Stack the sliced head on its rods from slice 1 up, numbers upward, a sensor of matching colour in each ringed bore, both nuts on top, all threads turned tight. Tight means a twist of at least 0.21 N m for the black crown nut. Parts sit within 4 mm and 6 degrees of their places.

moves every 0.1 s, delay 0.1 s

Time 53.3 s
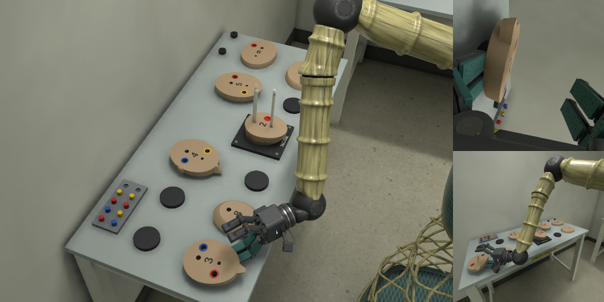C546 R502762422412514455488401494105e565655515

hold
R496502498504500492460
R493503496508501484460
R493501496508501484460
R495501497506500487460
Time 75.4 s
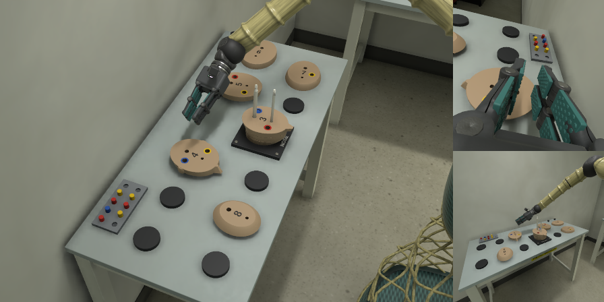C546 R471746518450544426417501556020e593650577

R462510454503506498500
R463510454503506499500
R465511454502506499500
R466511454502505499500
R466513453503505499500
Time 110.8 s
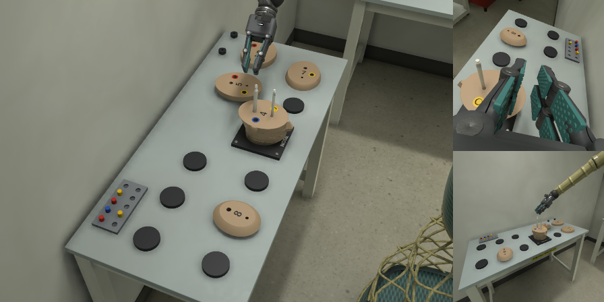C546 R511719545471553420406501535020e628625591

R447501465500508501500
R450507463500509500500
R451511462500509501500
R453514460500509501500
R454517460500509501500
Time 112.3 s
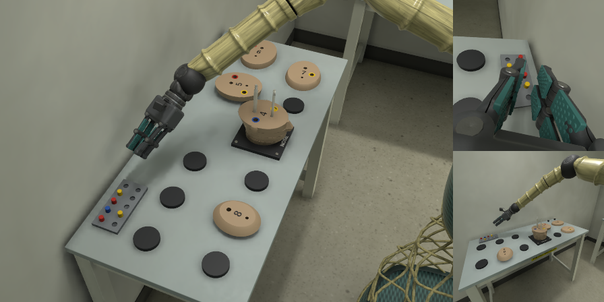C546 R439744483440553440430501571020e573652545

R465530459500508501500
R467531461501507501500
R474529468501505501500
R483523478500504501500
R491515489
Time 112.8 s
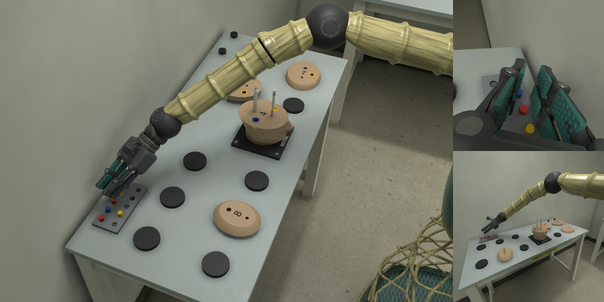C546 R420760462434553447438501579020e561672519

R497507496
hold
hold
hold
hold
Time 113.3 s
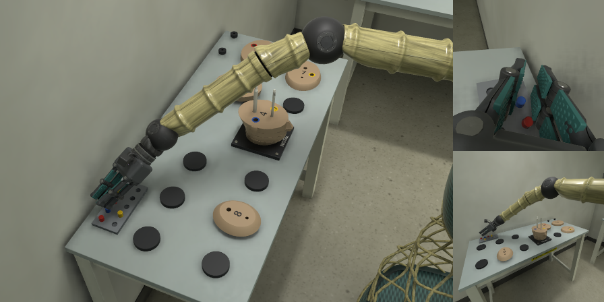C546 R418763459432553449440501580020e560677516

hold
R500501501
hold
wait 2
R500505500
R500511500
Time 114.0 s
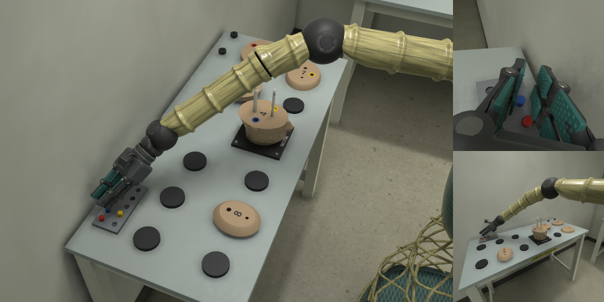C546 R418764460432552449440500580020e560678516

R500515500
R500513500
R501506500
R501501500
hold
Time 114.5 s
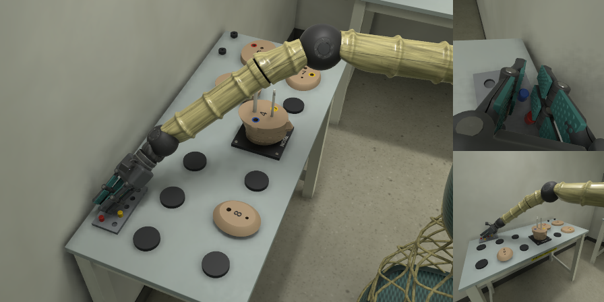C546 R418770460432553449440500580019e559682516

hold
hold
hold
R500500499
R500499499
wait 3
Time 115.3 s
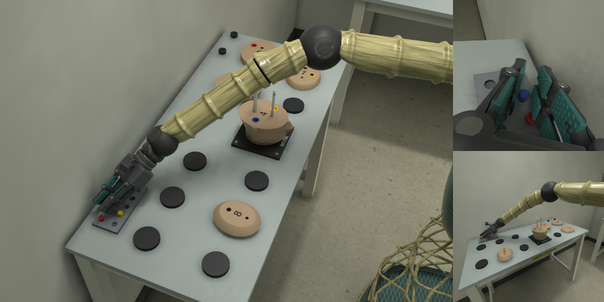C546 R418769460432553449440500580020e559682516

R500500499500500500480
hold
hold
hold
R501499500
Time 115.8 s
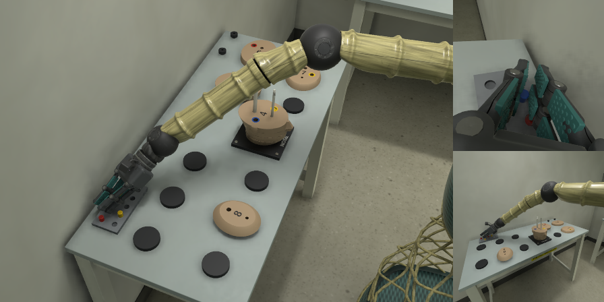C546 R418770460432553449440500580012e559682516

R501494500
R500487500
R501475501500502499500
R503465504500506499500
R511456512500513500500
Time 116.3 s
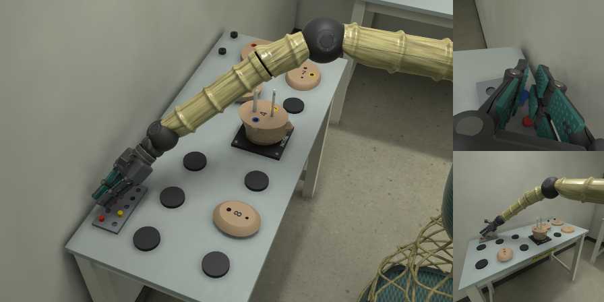C546 R418759460430553452444501583012e561672517

R520453520500520500500
R528458528500525499500e522459546
R534466532500526499500e522470547
R538474535500527500500e521474539
R542479538501529500500
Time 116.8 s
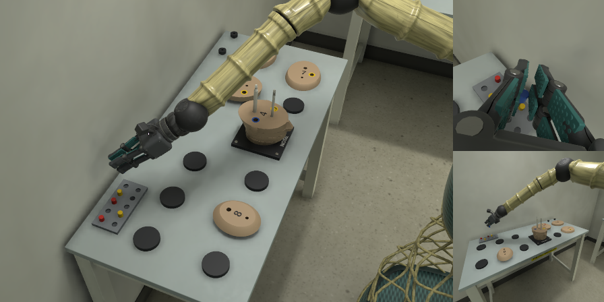C546 R435738476416553488486501599012e572652541

R545485538501531500500
R546490538500532500500
R546494539500533499500e510477497
R548497539501533499500e507479491
R549499537501533499500e504484491
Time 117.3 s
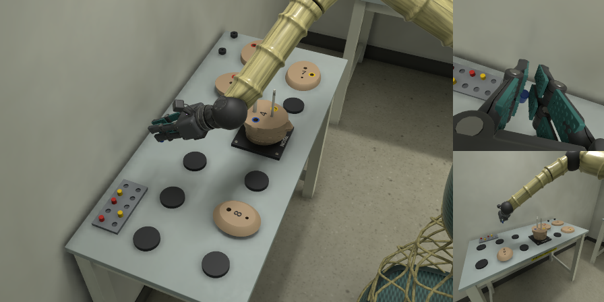C546 R461732498423553536543501590012e580639546

R550502536501534499500
R551505535501534499500
R552507534501533499500
R554508532501532499500
R555510529501531499500
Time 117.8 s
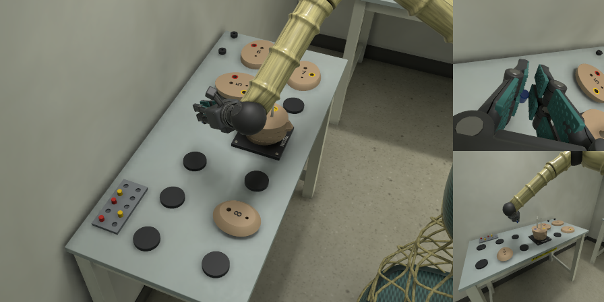C546 R490734516458553573587500550012e582635546

R555513525500529499500
R553515522500527499500
R545514516501522499500
R535512510501516499500e499499496
R527511505500511500500e500489487
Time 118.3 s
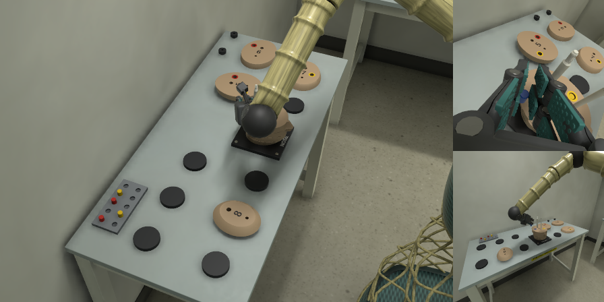C546 R517741527492553585600499509012e583636549

R521508502500507500500e501491491
R512505500e500497497
hold
hold
hold
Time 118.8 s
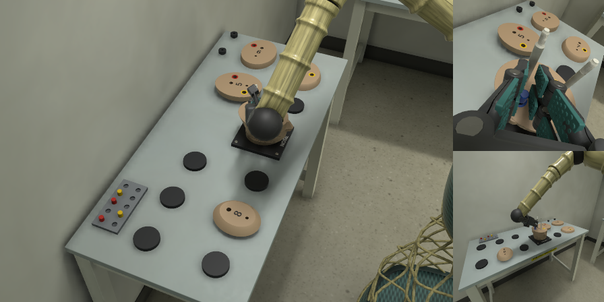C546 R523743527498553585600499503012e583634547

R500500500
R500502501
R500504501
R500505500
R500504500
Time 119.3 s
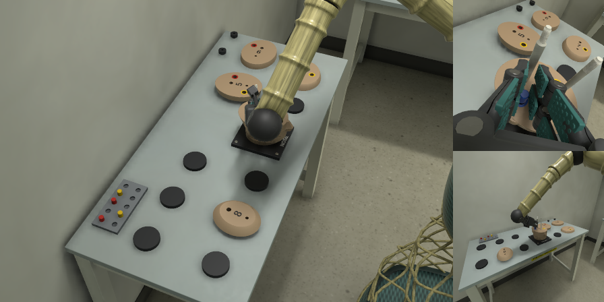C546 R523744528498553585600499503012e583635547

R500504500
R500504500
R500504500
R500504500
R500504500
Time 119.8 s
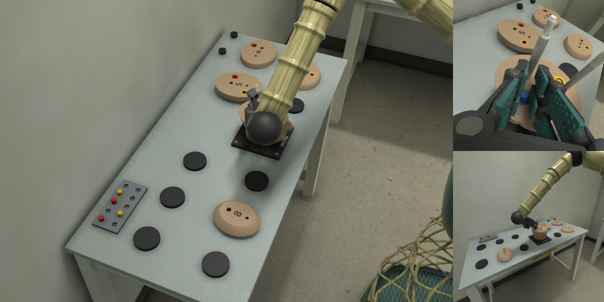C546 R522747528498553585600499503012e582636547

R500503500
hold
hold
R500500499500500500510
R500500500500500500508
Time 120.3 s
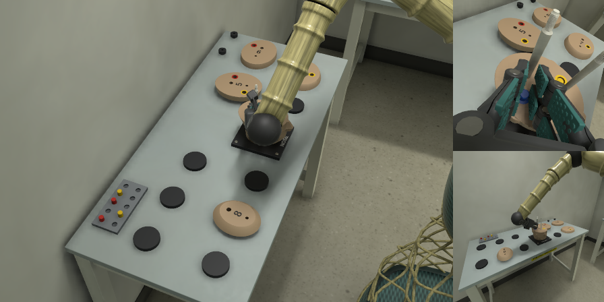C546 R522748528498553585600499503013e581637547

R500500500
hold
R500499499
R501494494
R501486489
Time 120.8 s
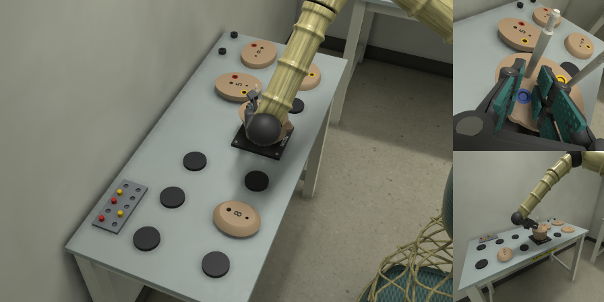C546 R522747527498553585600499503020e581636546

R500478488498498499500
R500473491496495498500
R500468497491488497500
R499463503487481495500
R500464508487477495500
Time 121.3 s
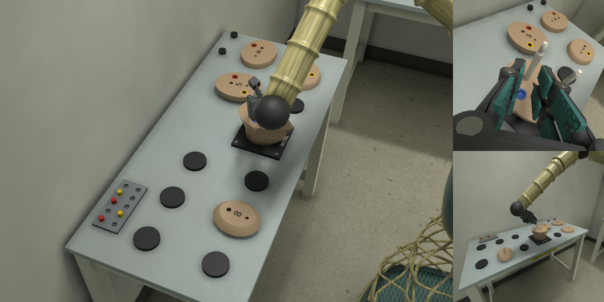C546 R522733523489561578598496517020e588628550

R499468510489476496500
R499476509492481497500
R499484507495487498500
R499493504498493499500e513502516
hold
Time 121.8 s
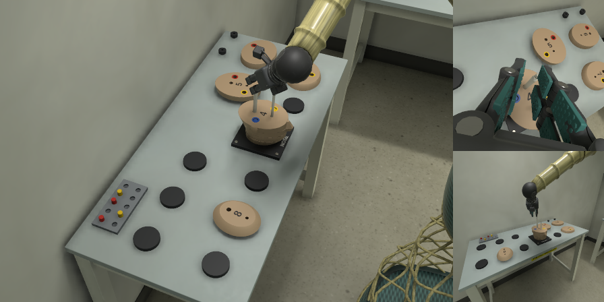C546 R522720528468574560586496551020e610620572

hold
R500499499500500500500
R500499500500499500540
R500495503499495500540
R500490507497490500540
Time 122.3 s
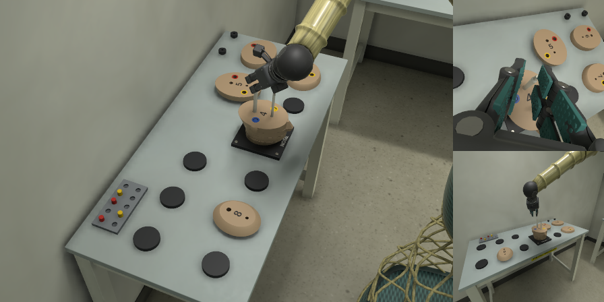C546 R522719528466574558584496554034e612620574

R500485514497483500540
R499482521497476500540
R499483526498471501531
R499485529500469502500
R499490531503469503500
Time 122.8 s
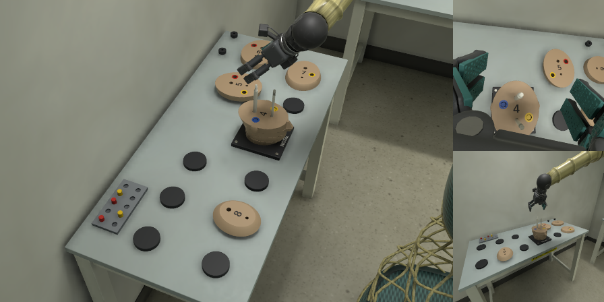C546 R521711538447576538556499583105e630622591

R499494531505470505500
R499498531506471506500
R499501532507471507500
R499504531509471508500
R500507530511472509500e540533524
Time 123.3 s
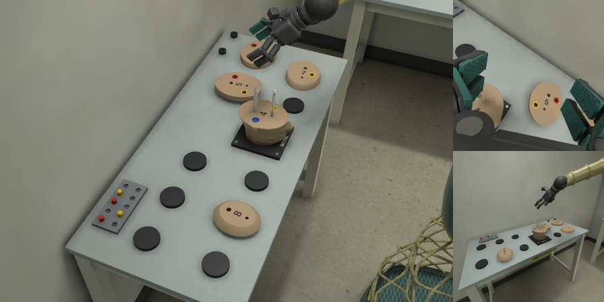C546 R520710557424565506498489599105e662640615

R500509530512473509500e535530519
R500511529513474510500e529521513
R500511527513476510500e522511507
R500512524513478510500e513494499
R499511519511481509500e503476491
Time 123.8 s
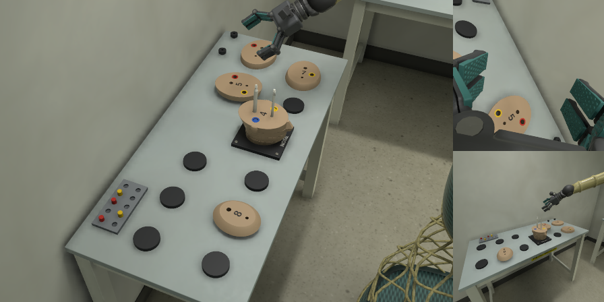C546 R520716572417552481458461582105e675647620

R499508513508487506500e490460481
R499506511507490505500e481449472
R500505510507491505500e479457473
R500505511506491504500e483473481
R500510515509487506500e484489490
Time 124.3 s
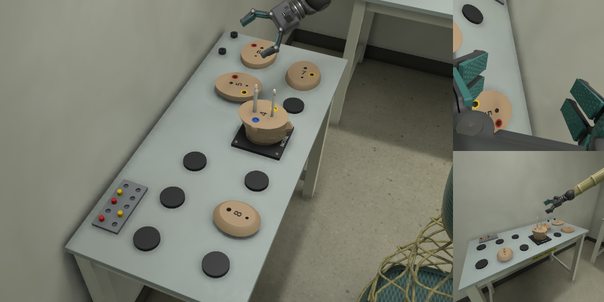C546 R520719578416546471447447566105e669628610

R500517521513482510500e482501497
R500522523515479512500e482513505
R500524522516478512500e484521509
R501526522516477513500e484527511
R501527521516477514500e483530512
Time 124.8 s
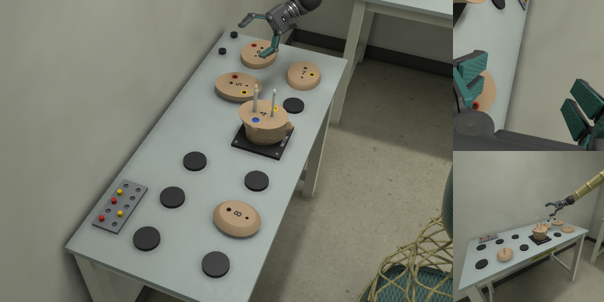C546 R520730590422540452443422528105e660631609

R500530520515478514500e482533512
R500532518515478514500e479535510
R501534515514479514500e477535508
R501535511512480514500e476535506
R500532507509484511500
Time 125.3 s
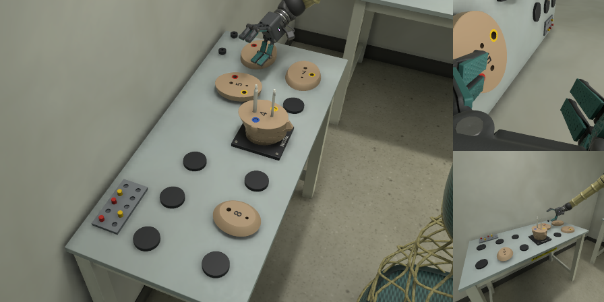C546 R520747600436537432465408482105e648649615

R500526503506491506500
R500515500503496503500
hold
hold
R500499499
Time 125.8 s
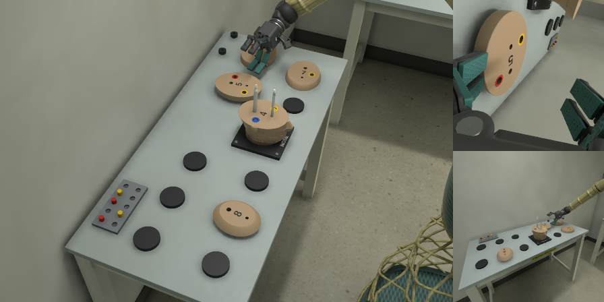C546 R520757602442537427477407471105e641659616

hold
R500505499
R499512498
R498518498
R498520498
R497514496
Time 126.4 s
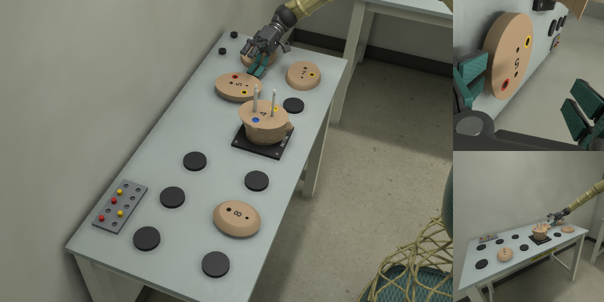C546 R519762602442537427477407471105e639662616

R496507493
R496501493498500501500
R499499497496500503500
R501499501493501506500
R503498503490501508500
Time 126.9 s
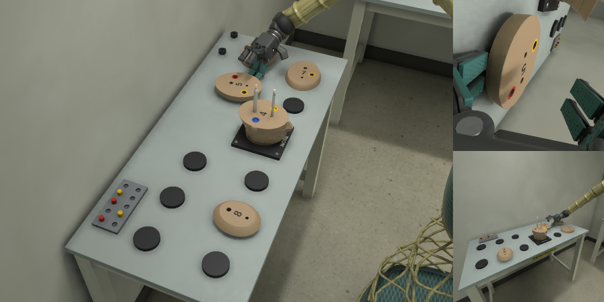C546 R518766600441532426480405475105e639669617

R503498502489500509500
R502498501491500507500
R498499497494500505500
R494500492
R491500489
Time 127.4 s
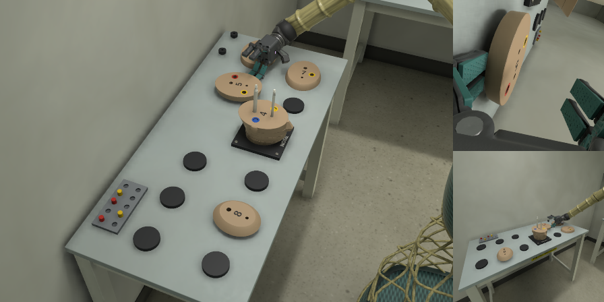C546 R519765601438515423491401489105e641677620

R491500488
R494497491
R498492496
R500491499
R501495500
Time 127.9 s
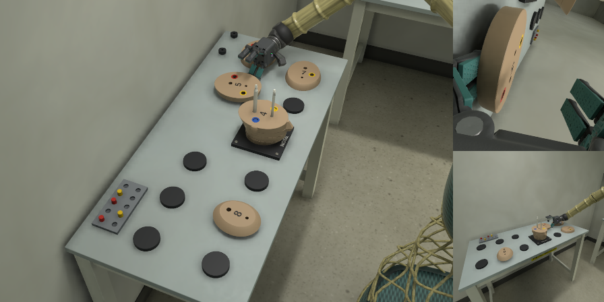C546 R516763597438513422492401490105e640676619

hold
hold
R498501496507500494460
R495502493514500489460
R494499492515500489460
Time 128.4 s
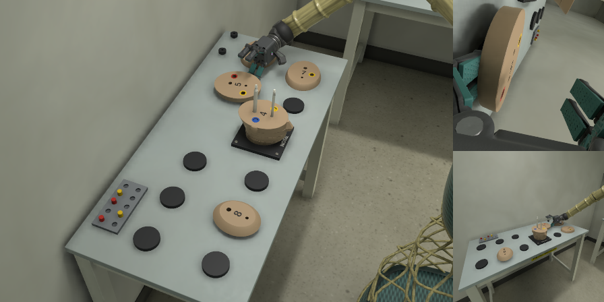C546 R515763597439518423488402486103e639674618

R495500493512500491460e486470486
R497500497507500494460
R499500500502500498460
R501499500500500500474
hold
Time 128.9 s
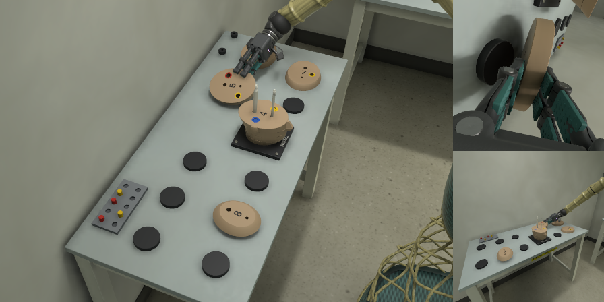C546 R514764595443539428475408469022e634662613

R500492498
R500487499
R500482500
R501476499
R501464497499500501500
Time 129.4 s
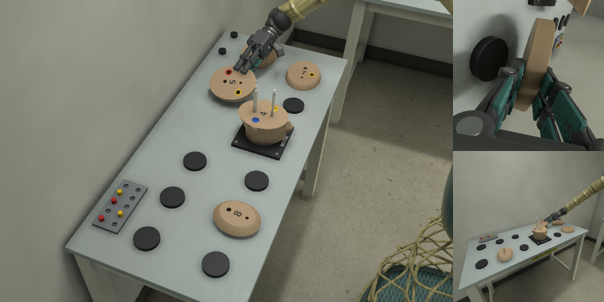C546 R514760595443540428475408469022e635659613

R503454493497501503500
R507450484494502506500
R511450477490502508500
R514454470488502510500e539500513
R517461463488503511500
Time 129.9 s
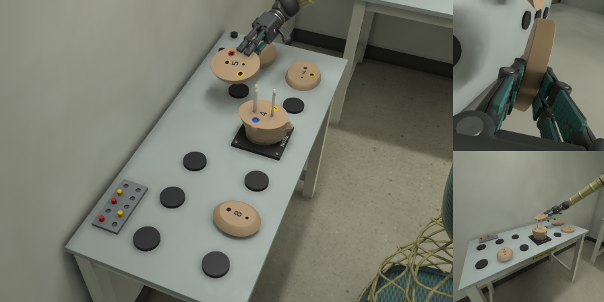C546 R517734587437527427482404480022e653650617

R521469456488503511500
R523475453488502510500
R524482451491502508500
R524489450494501505500
R524496452496500503500
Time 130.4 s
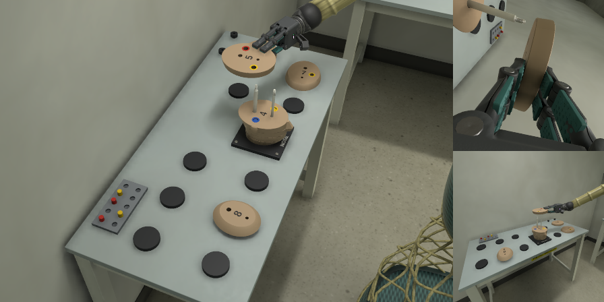C546 R529720562430503428498400498022e673661624

R522502457
R516508469
R509510481e497507501
R504507491
hold
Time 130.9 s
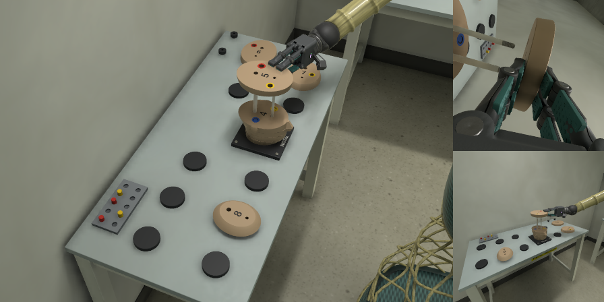C546 R538722545430500428499400500022e676666626

hold
hold
R500500499499500501500
R500501499499500502500
R500502500498500502500
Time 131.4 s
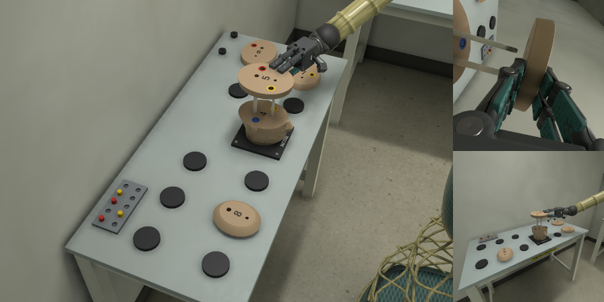C546 R538723544431500428500400501022e676667626

R501503500498500502500
R501503500498500502500
R500502500
R500503499
R500504499
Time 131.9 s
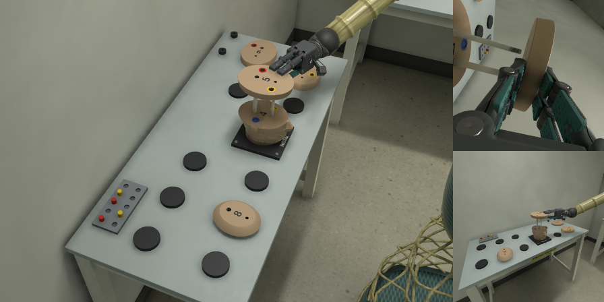C546 R538725545431497428502400503022e675669626

R500504499
R500504499
R500505499
R501505500
R501504500
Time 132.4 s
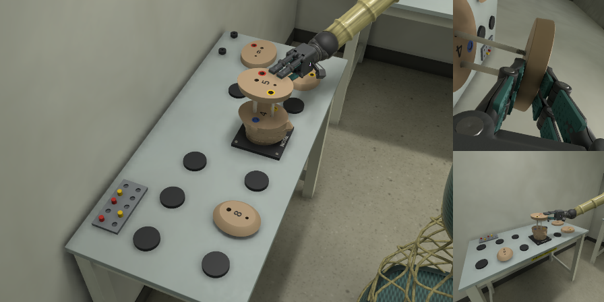C546 R538728545431497428502400503022e674670627

R500502499
hold
hold
hold
R501506499
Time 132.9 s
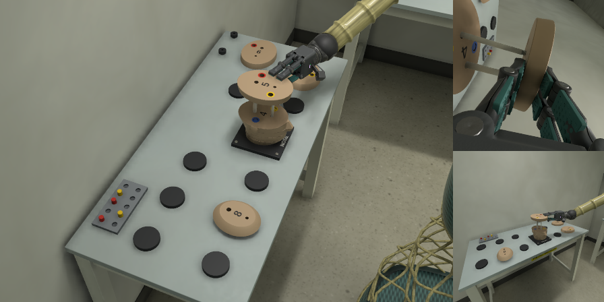C546 R538730545431497428502400503022e673671627

R501514499
R500520500
R500523500
R500526499
R500526499
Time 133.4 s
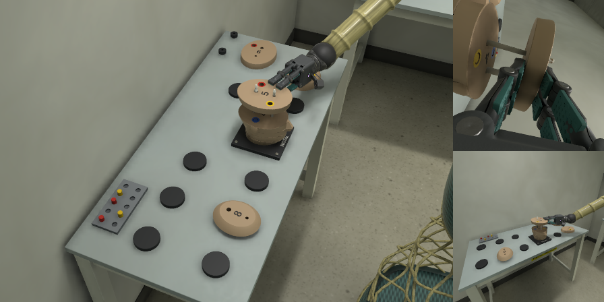C546 R538742545431497428502400503022e668676627

R500521499
R501514499
R501506499
hold
hold
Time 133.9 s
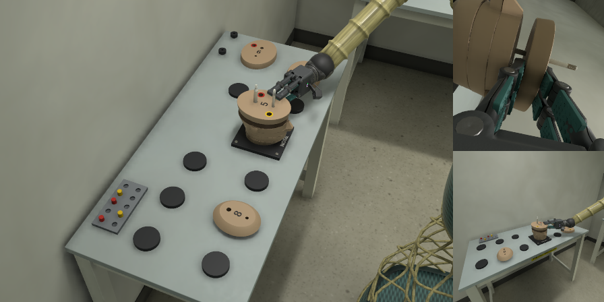C546 R538749545431497428502400503022e665679627

R500499499500500500510
R500499499500500500504
hold
hold
R502501502
